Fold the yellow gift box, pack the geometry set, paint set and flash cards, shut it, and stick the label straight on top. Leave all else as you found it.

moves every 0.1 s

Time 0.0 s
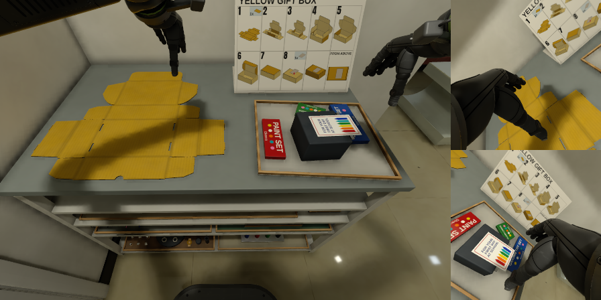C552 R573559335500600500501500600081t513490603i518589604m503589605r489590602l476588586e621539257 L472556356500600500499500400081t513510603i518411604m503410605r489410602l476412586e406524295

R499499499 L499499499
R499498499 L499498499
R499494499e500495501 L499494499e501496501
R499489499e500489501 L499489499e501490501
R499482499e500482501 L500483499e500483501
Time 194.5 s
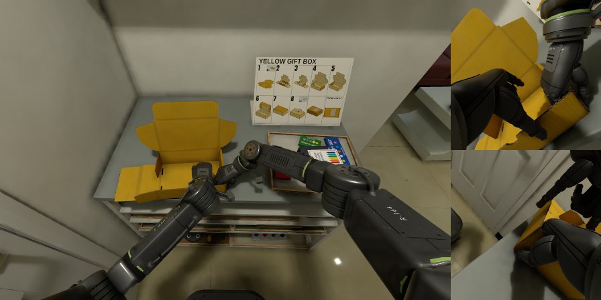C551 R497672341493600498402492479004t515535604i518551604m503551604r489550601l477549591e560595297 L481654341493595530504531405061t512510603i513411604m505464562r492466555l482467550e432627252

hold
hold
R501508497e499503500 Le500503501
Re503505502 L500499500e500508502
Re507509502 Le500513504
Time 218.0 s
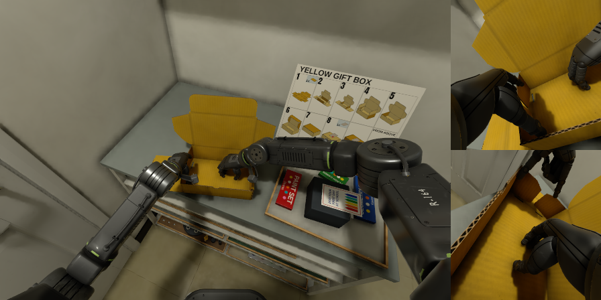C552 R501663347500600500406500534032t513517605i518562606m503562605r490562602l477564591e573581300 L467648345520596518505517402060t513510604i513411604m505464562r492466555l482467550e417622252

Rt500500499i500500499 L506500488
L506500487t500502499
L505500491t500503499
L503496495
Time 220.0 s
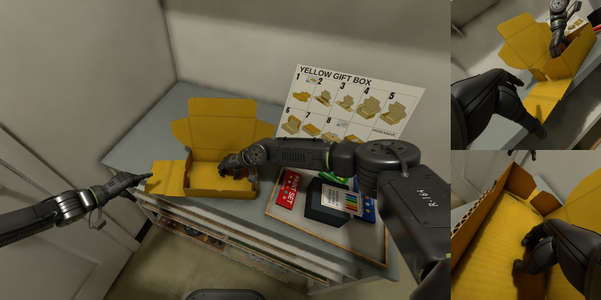C552 R501663348500600500406500534029t513519604i517561605m504561605r490562602l477564591e573582301 L429652330540586533447551432061t513510603i513411604m505464562r492466555l482467550e373578252

L480513494
Rt499492501
L500501499500501500500
hold
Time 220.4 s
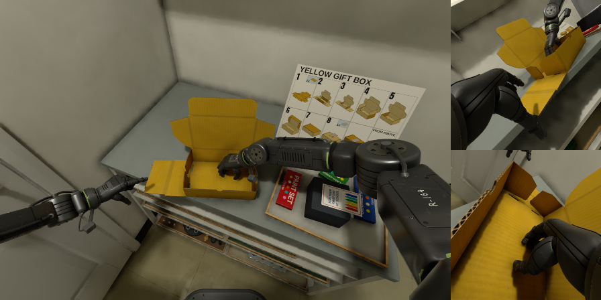C552 R501663348500600500406500534033t513517605i517563605m504562605r490562602l477564591e573582301 L424655329544584531442553438061t513510603i513411604m505464562r492466555l482467550e374578254

hold
Rt499493500i501505501
Rt499493500i501504501 Lt500494501i500504501
R502506498 Lt500490500i500509500
R501507498m499501501 L502504501t500488495i500511496
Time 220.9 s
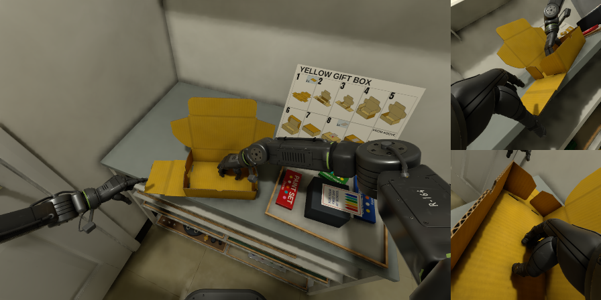C552 R501663348499600500406499534039t512512605i518564606m504563605r490562602l477564591e573582301 L424655329544584531442553438054t513506603i513416605m505464562r492466555l482467550e374578254

R501508498t500499500i500503500 L504516504500501500500t500491494i500513489
Rt500501500i500502500 L506528508500502500500i500511488
Rm500500501 L508536510500503500500t500502492i500510491
Rt501503501 L513534515i500503496
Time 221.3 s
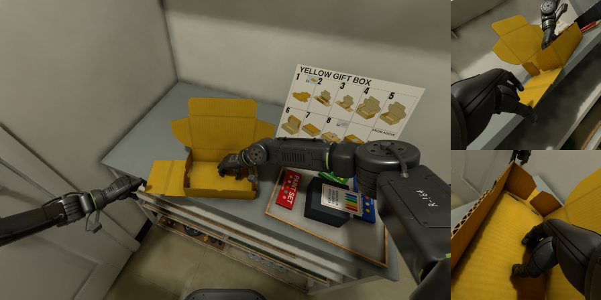C551 R501663348499600500406499534039t512511604i517563605m503563605r490562602l477564591e573582301 L425661331545584531441553439030t509489603i513431594m505462562r492466555l482467550e378584258

Rt501504501i501502501 L527522526i500502499
Rt501506500i501501500 L535504532500501501500t499500489i500501500
Rt501507500 L528481527499503502500t500498494
Rt501508499 L516465515498505504500t500496496
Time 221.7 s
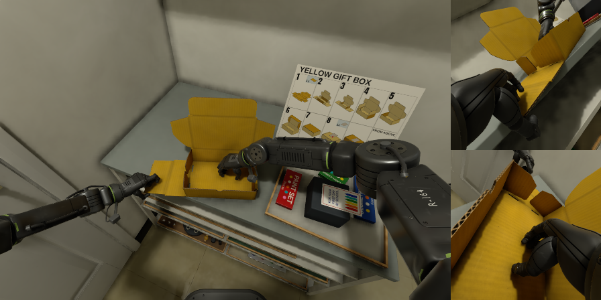C552 R501663348500600500406500534039t512512605i518564606m504563606r490562602l477564591e572582301 L434666340545584529439553441031t512492593i513434592m505464563r492466555l482467550e384590266

Rt501509499m499499500 L509456507496508505500t500498499
Rt501509499i500499500 L513455504495510507500t500494500i501506498m500500499
Rt501509499 L519456504494512508500t500485498i502514495m500500497r500500498l500500498
Rt501509499i500498500 L525458503493513510500t502475494i504521490
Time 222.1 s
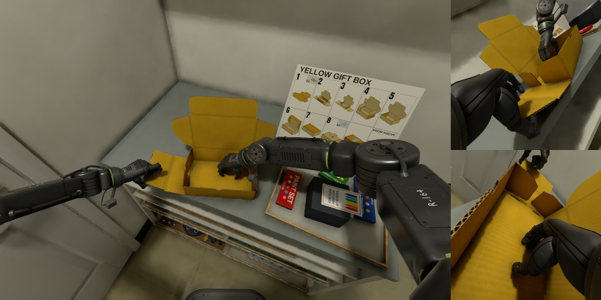C551 R501663348500600500406500534037t512514605i518564605m502563605r490562602l477564591e573582301 L437654341542588522432547444027t513491592i514438591m505463562r492466555l482467550e380577269

Rt502510499i500497500m501498500 L530462502493514511500t500501500i499494502m500500501r500500501l500500501
L535466501493515511500t501506500m500500502r500500502
Rt502510499i500496500 L539471501493514511500t500508499
Ri500495500m501498500 L542475500493514512500t501503498r500500502
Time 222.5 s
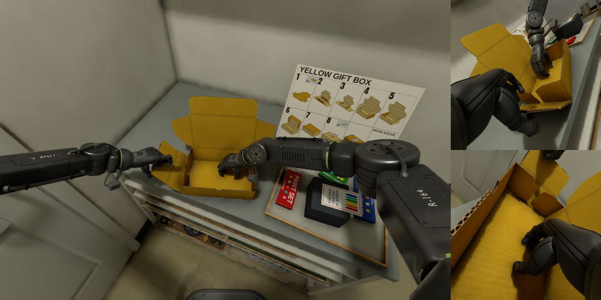C552 R501663348500600500406500534034t512516605i518564605m503562605r490562602l477564591e573582301 L448641341533594508417533454026t513488591i513436591m505464562r492466555l482467550e382564279

L544480499493513512500r500500501
Ri500494500e498506498 L545485498494512513500t501500499e539459543
Ri500493500m500501500 L547491498494510512500e546463543
L547497498495508513500t501499499e550468540
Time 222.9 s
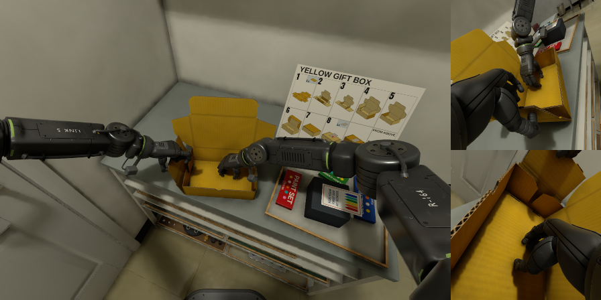C552 R501663348499600500406499534029t513520604i517564606m504560605r490562602l477564591e573582301 L461636340521598499409520464028t514490591i513435592m505464562r492466556l482467551e394551292

L548503499495507512500t501498499e555475537
Rt500497500i500494499 L535503499497505509500t500497499r500501500
Rt499494501 L503497500499502502500t501495498
Rt499493501 L471493501501499495500t501493497
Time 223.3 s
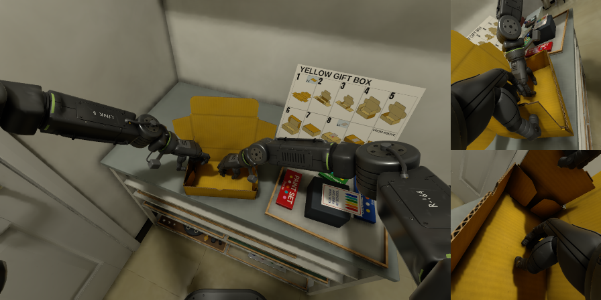C551 R501663348499600501406498534024t514524604i517560605m504561605r490562602l477564591e573582301 L473636340508599494404506471031t514493592i513435592m505464562r492465557l482467551e407544302

Rt499493501i501497500m499501500 L450495501503496489500t501492496
Rt499491501 L443503499504493486500t501495497r500501498
Rt498491501i501498500 L446510498504491485500t501497498
Rt498490501 L451515496505490486500
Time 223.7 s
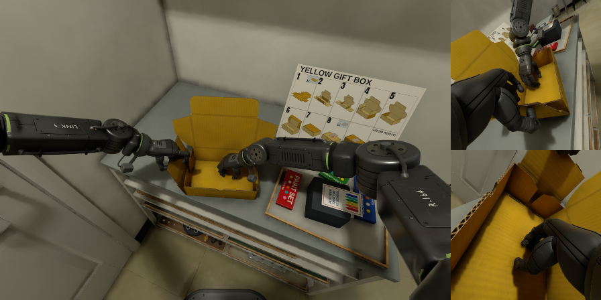C552 R501663348499600500406499534026t513521604i517558605m503561605r490562602l477564591e573582300 L457635340522598498408520466022t516484589i513435592m505464562r492467555l482467551e390552289

Ri502500501m500501501 L457519495505491488500t500501500
Rt498490502 L464518486505490489500t499503502
Rt498490502i502501501 L473510470505490492500t498504502
L478501456505490494500
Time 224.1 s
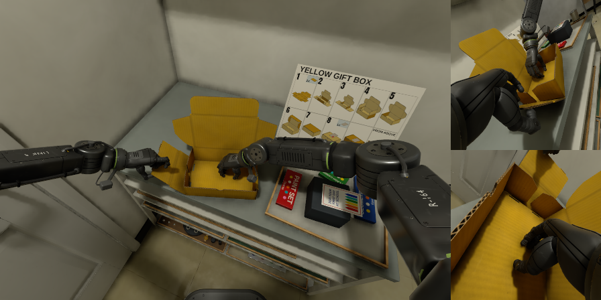C552 R501663348499600500406499534029t513519604i518559605m503562605r490562602l477564591e573582300 L445641338533594506415532459023t515485589i513435592m505464562r492467555l482467551e380563275

Rt498491501i501502500 L475498449504493498500
Ri500503500 L467501451503496500500t499500500
Rt499490500 L459506458502498501500
R503508497500500500500i499503500 L456511473503499501500
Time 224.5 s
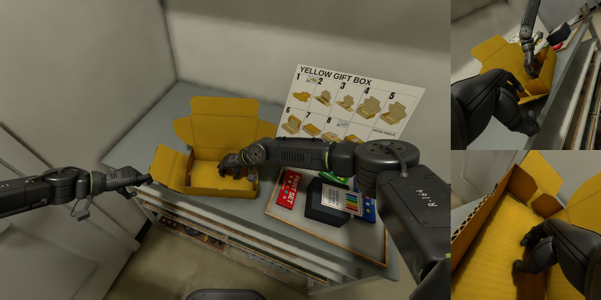C551 R501663348500600500406500534029t512519605i519560605m503562605r490562602l477564591e573582301 L433641321535593514419537454025t513487590i513435592m505464562r492467555l482467551e371562257

Rt499489500i499503500m501500500 L458517501504498500500
L467521528505498499500
Rt500491501i499504501 L484519547504498498500
Ri500504500 L501515555503500498500
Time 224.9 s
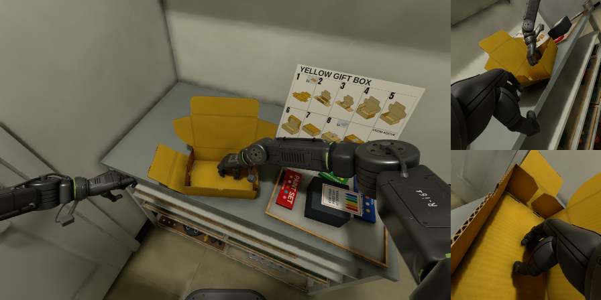C551 R501663348500600500406500534031t511517604i518560605m504561605r490562602l477564591e573582301 L421647326536592519421540454025t513487590i513435592m505464562r492467555l482467551e372565258

Rt501491501 L516510559502501498500
Rm500501501 L522505554502502499500
L518502536
Rt501492501i499502501
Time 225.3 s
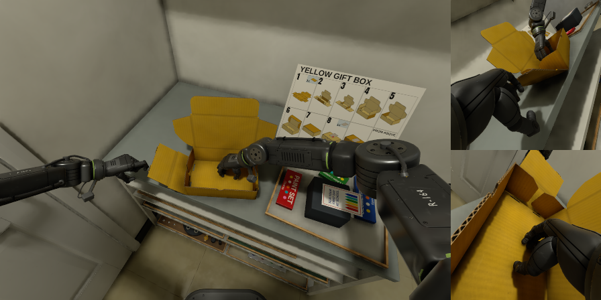C552 R501663348500600500406500534033t512516604i518563605m504561605r490562602l477564591e573582301 L426650343538590520421543456025t513487590i513435592m505464562r492467555l482467551e380572272

hold
Ri499501501 L502499501
Rt502492501
Rt502493501
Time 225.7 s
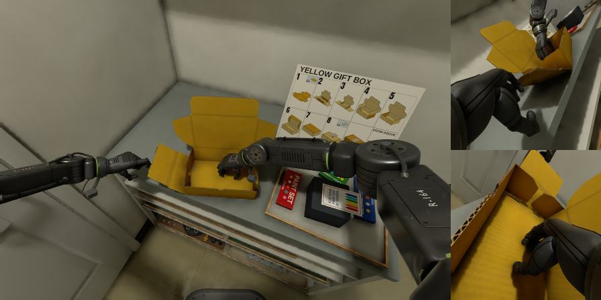C552 R501663348500600500406499534034t512516605i517563606m504561605r490562602l477564591e573582301 L427650344538590520421543456025t513487590i513435592m505464562r492467555l482467551e381572273

Ri500501500
Rt502494501i500500501 Lt500500501i500499501
Ri500500501m499501500 Lt501503505i500495506m500500507r500500503
Ri500499500 Lt501510511i501487512m499492525r500500517l501502508
Rt502495501 Lt501518512i502481511m498469539r498482540l500496528
Lt501519508i504485506m498449534r497458544l496471539
